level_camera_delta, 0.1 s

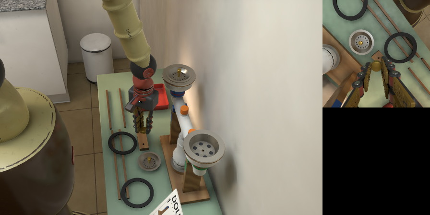R -42 883 771, -1 100 -2, -89 0 46, 22. Camera 1011, 2 71 70, 100 -2 0

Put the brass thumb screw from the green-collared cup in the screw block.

R501540519501499500492
